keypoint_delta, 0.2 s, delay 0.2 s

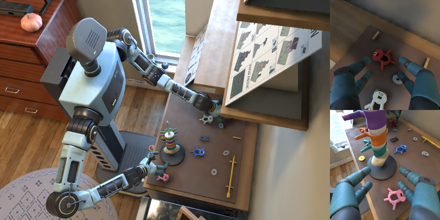R -134 1379 507, 53 64 55, 72 0 -69, 58, tips 19 -37 131, 19 37 131, -19 37 131, -19 -37 131. L 202 1418 783, 57 81 17, 29 0 -96, 58, tips 19 37 131, 19 -37 131, -19 -37 131, -19 37 131. Base. Camera 2257, -7 87 50, 100 8 0

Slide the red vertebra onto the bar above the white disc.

R500500500497500503503500497i500500500r500500500 L540500502511490549482490526t500500500i500500501m500501500r500500500 B500500500
